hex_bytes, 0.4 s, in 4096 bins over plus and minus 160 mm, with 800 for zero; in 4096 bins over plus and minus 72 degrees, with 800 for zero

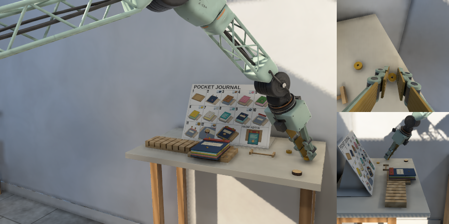R 509 385 1049, 51 82 27, 47 0 -88, 22. Base. Camera 423, -1 19 98, 100 4 0

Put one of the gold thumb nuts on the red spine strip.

82162E58184D7B272EFFF800800800
